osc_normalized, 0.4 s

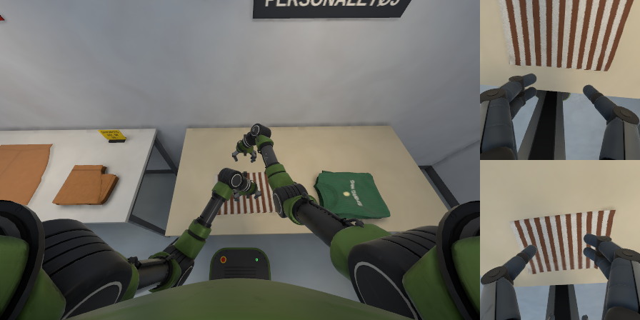R 627 -24 1014, 0 0 -100, 4 -100 0, 72, tips 0 -45 146, 12 44 146, -12 44 147. L 399 -34 1013, 0 0 -100, 3 -100 0, 72, tips 0 45 146, 12 -44 147, -12 -44 147. Base. Head 0 57. Camera 104 0 1828, 54 0 -84, 0 -100 0

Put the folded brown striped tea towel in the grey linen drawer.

[0.000, 0.000, -0.229, 0.000, 0.000, 0.000, -0.16, 0.000, 0.000, 0.000, 0.000, 0.000, 0.000, 0.000, 0.000, 0.000, -0.002, 0.000, -0.224, 0.000, 0.000, 0.000, -0.16, 0.000, 0.000, 0.000, 0.000, 0.000, 0.000, 0.000, 0.000, 0.000, 0.000, 0.000, 0.000, 0.000, 0.000]
